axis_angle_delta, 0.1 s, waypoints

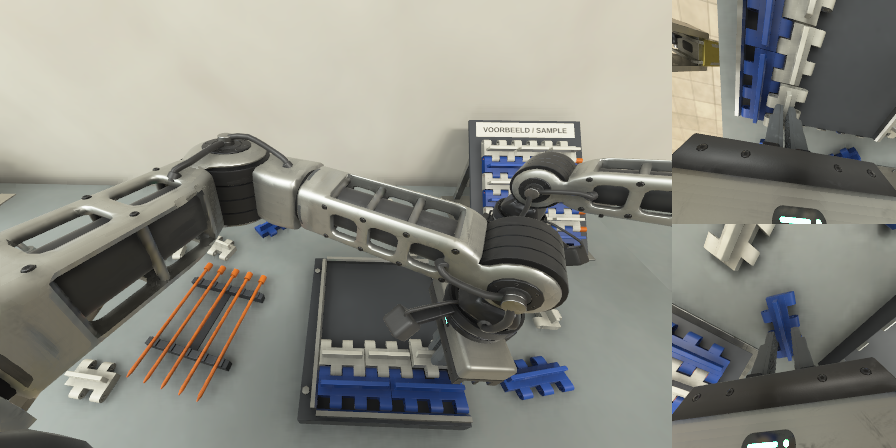R 451 -213 39, 0 0 -100, -83 56 0, 21. L 269 -107 71, 0 1 -100, 99 13 0, 5. Base. Head 10 45. Camera 120 14 451, 70 12 -71, 17 -99 0

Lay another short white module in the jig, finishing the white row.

right position: 0.0 0.0 -0.7; rotation: 0.09 -0.95 0.31 0.2
left position: 0.0 0.1 -0.6; gripper: 0.0
base: 0.0 0.0 0.0
